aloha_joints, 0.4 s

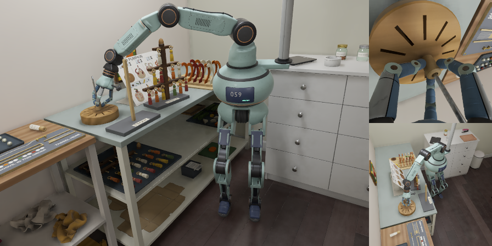R joints 70 65 60 39 32 -57, 287 -700 839, 37 -31 -88, 66 -58 48, 24, tips 0 -18 145, 16 11 146, -19 11 146. Torso joints 288. Base. Camera 1442 134 1283, -87 -28 -40, -28 96 -7
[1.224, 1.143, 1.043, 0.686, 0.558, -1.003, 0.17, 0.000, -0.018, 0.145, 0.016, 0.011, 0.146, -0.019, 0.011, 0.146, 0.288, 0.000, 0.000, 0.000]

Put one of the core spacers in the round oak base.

[1.223, 1.147, 1.046, 0.694, 0.553, -1.012, 0.06, -0.001, -0.012, 0.143, 0.005, 0.006, 0.142, -0.005, 0.005, 0.140, 0.288, 0.000, 0.000, 0.000]
